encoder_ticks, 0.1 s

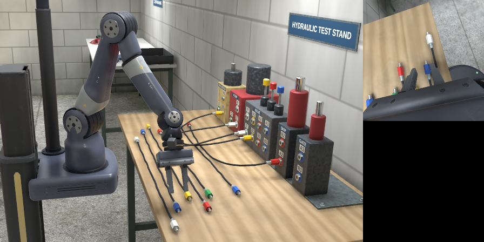R joints 35 29 113 -54 29 98, 338 -304 74, 3 -50 -87, -100 -5 0, 36. Torso joints 515. Base. Camera 49 -1508 694, 23 93 -30, 97 -23 2
2450,2382,3334,1433,2376,3163,36,515,0,0,2048

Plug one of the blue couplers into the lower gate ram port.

2447,2402,3333,1411,2383,3223,36,515,0,0,2048
